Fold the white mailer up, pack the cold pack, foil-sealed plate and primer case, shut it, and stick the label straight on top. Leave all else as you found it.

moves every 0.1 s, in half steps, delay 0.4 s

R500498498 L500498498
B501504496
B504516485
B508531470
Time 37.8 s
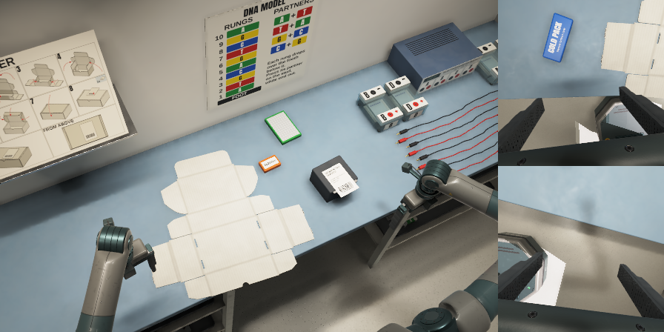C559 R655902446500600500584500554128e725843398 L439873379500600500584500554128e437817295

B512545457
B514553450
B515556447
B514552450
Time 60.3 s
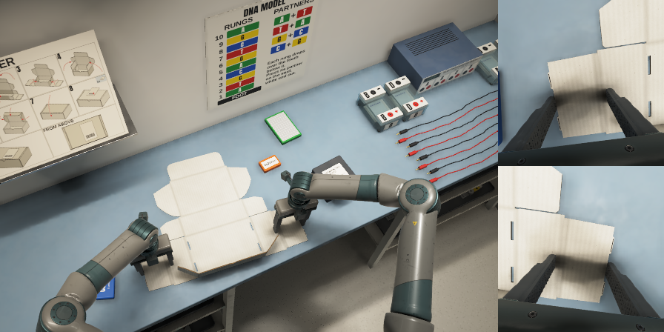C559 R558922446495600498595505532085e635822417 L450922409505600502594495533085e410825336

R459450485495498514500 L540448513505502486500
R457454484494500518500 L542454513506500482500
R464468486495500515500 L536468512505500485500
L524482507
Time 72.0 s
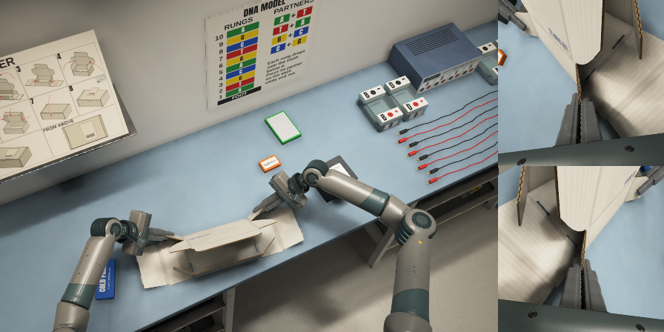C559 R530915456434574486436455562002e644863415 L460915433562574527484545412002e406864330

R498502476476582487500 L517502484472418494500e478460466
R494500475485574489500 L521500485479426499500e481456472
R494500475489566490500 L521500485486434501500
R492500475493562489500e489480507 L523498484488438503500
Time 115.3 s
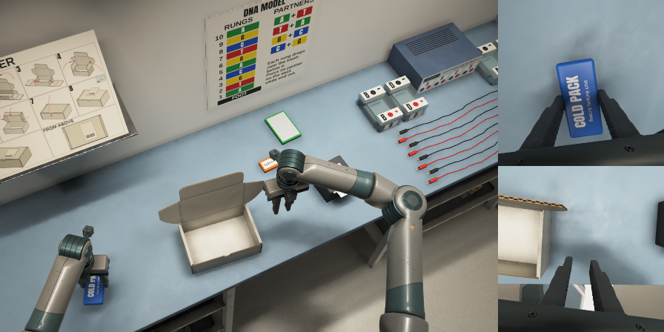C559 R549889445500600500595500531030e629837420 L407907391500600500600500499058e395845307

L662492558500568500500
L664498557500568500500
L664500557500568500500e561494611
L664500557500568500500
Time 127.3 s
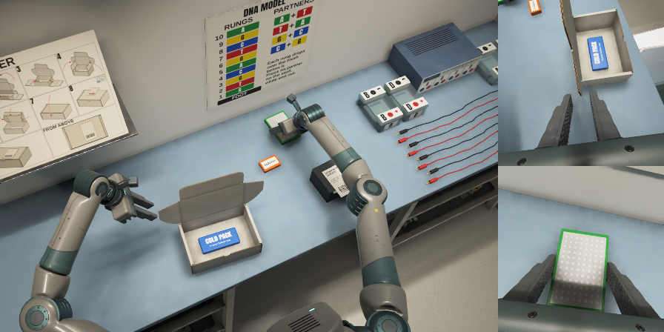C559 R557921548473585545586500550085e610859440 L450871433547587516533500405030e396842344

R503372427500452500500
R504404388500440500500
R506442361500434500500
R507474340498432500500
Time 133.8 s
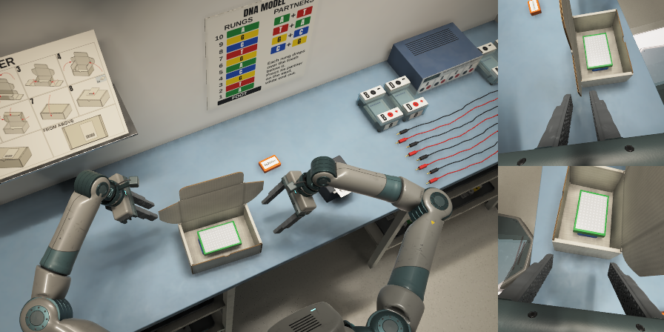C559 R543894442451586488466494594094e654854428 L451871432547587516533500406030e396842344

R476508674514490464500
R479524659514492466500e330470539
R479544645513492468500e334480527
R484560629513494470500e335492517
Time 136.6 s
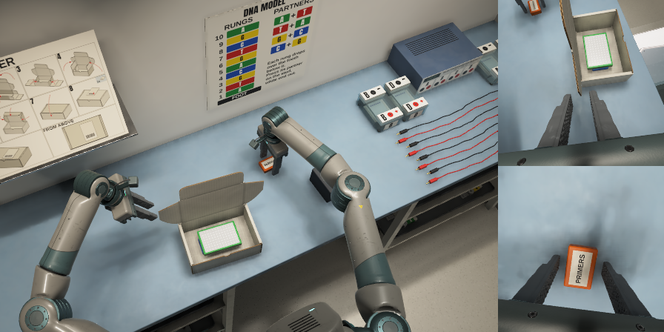C559 R544922507500600500451500587063e597852440 L450871432547587516533500405030e396842344

R501498496502500501496
hold
hold
R501498498500500500500
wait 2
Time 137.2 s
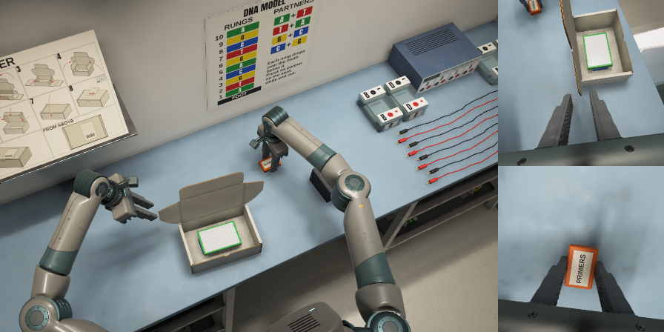C559 R544922507500600500451500587045e597852440 L450871433547587516533500405030e396842344

hold
R503478497
R503456497
R503430497500502500500
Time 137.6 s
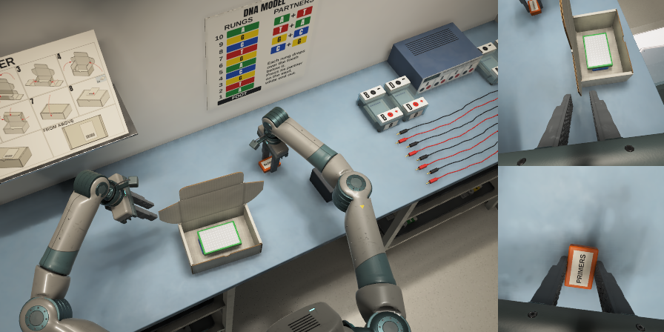C559 R544922507500600500451500587045e597852440 L450871433547587516533500405030e396842344

R504414489e499454502
R512410462500506500500e536452504
R520410429500508500500e577456502
R530414394498510500500e608464497
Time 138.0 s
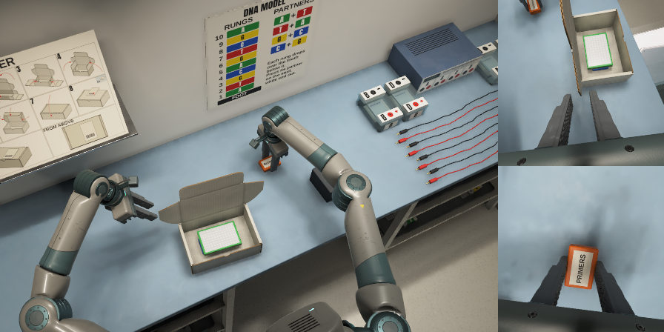C559 R544919507500600501451500587045e598850440 L450871433547587516533500405030e396842344

R535416370498510500500e612466494
R541432352496512501500
R543458337496512501500
R545482329496512501500
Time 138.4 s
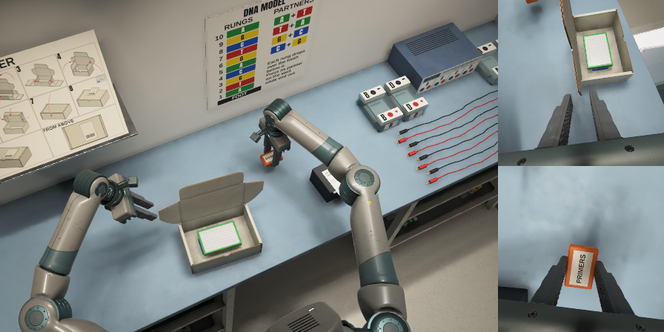C559 R545905501501600501454499589045e609842440 L450871433547587516533500405030e396842344

R546496324496512501500e597506477
R530500324496512499500
R504502326496512499500
R455500346
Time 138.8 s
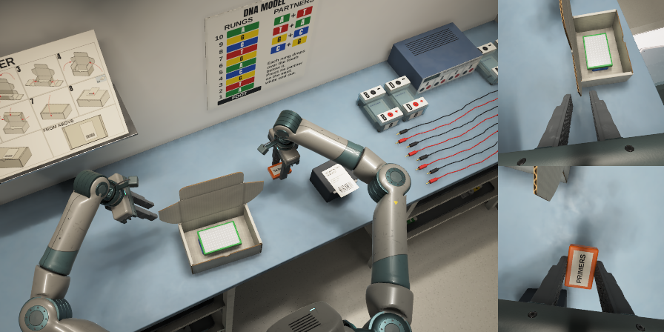C559 R551895478500600502460498592045e629839438 L450871432547587516533500405030e396842344

R405502377
R363504407
R339506430
R331504440e327492517
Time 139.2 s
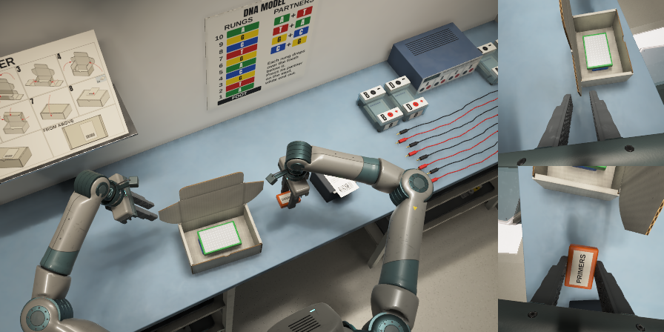C559 R554894450500600501466499594045e637839436 L451871432547587516533500405030e396843345

R330504444
R341502447
R357504452
R395502465
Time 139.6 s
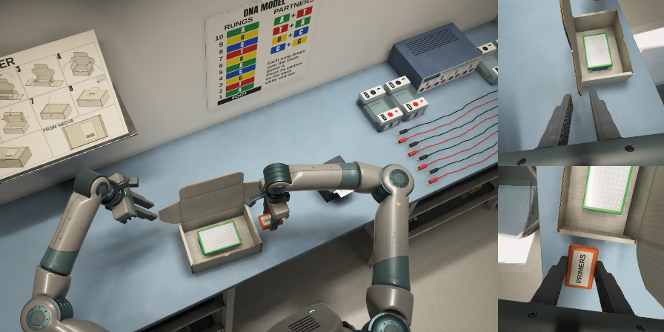C559 R533895435501600500467501594045e613839440 L450871433547587516533500405030e396843345

R440500480
L504496499
hold
hold
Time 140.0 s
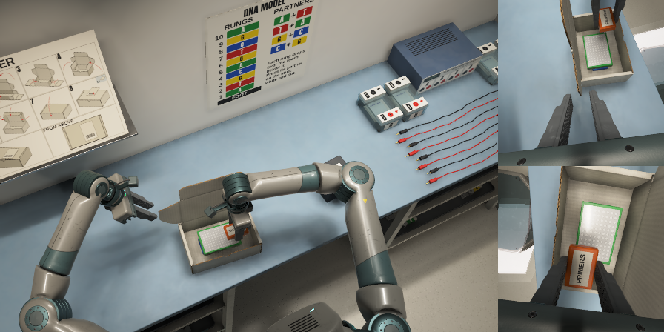C559 R507896427501600500467501594045e588838439 L450871432547587516533500405030e396842345

R502498500
R500500502
R497508513504500501500
R495520524509502502500
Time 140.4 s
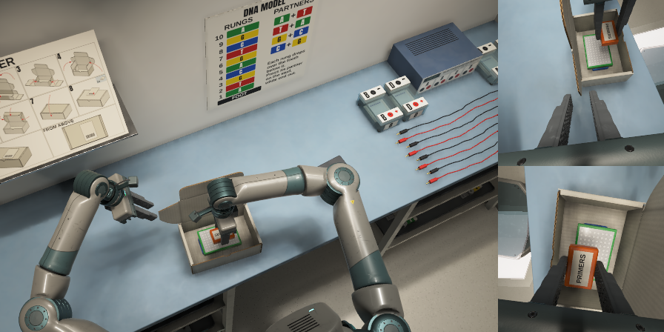C559 R502896426500600500467500594045e585838438 L450871433547587516533500405030e396842345

R494538528511500504500
R494552526509500504500
R494564520507500504500
R497568513
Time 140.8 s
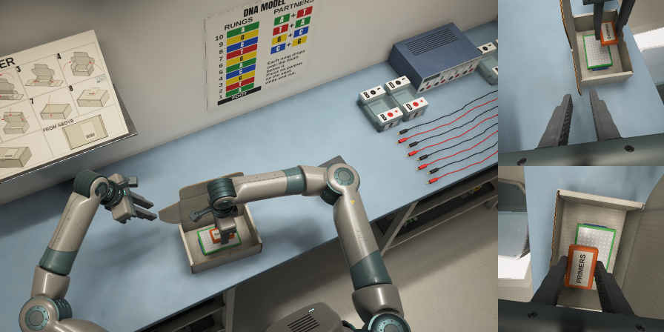C559 R501897427500600501467499594045e585839438 L450871432547587516533500405030e396842345

R500560508
R501546504
R502526500500500500500
hold
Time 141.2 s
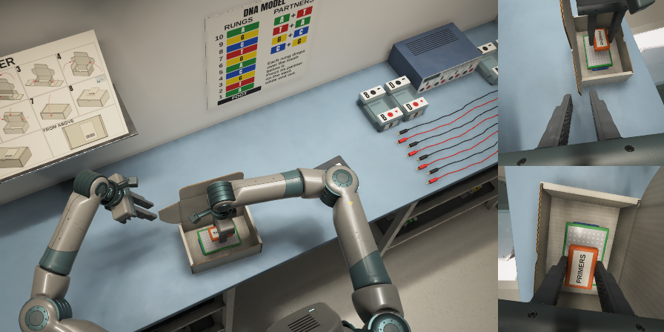C559 R500904431499600505467495594045e585842439 L450871432547587516533500406030e396842345

hold
hold
R502498500500500500510
R502496500500500500509
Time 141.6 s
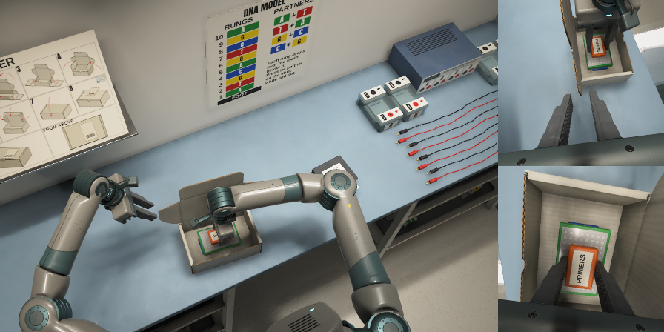C559 R500913432498600506468494594045e586848439 L450871433547587516533500405030e396842345

R504488499
R503458495e498472500
R508422492e500452500
R528386487e519430502
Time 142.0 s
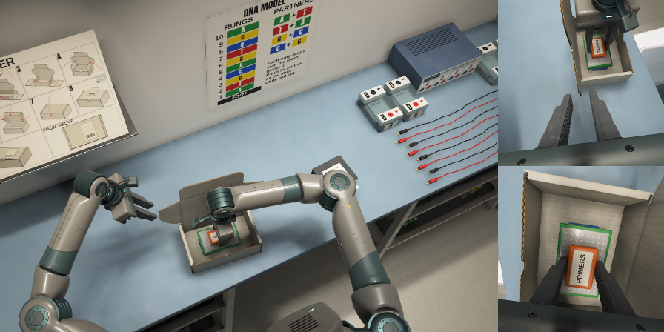C559 R500913432498600506468494594054e586848439 L450871432547587516533500405030e396842345

R556370486e546422503
R596380504499500504500
R627400525494500510500
R648424543489500521500
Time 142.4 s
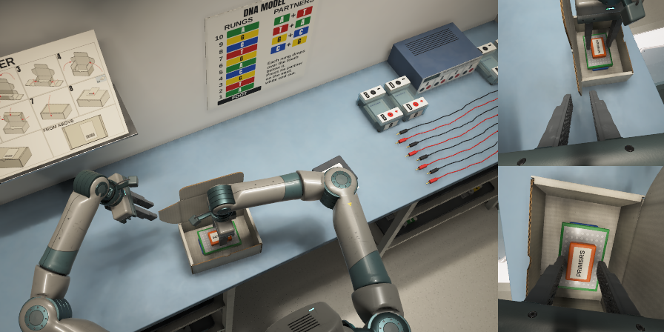C559 R501904431498600506468494594054e586842439 L450871433547587516533500405030e396842345

R657436553483498531476
R652434560479498540500
R638426568478498544500
R597414586478498544500
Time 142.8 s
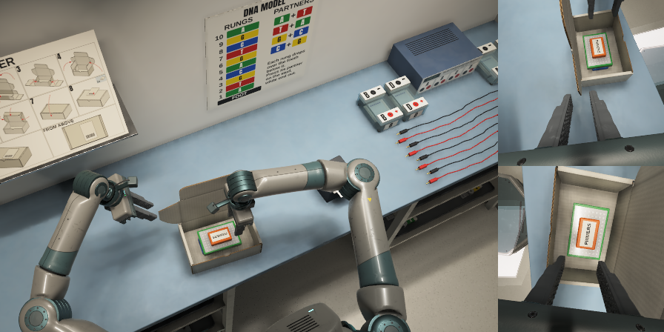C559 R515887432495600505468494594054e598834440 L450871432547587517533500405030e396842345

R551418603479498542500e575520478
R501452609482498535500e514518497
R475496601488500528500
R473518568494500516500
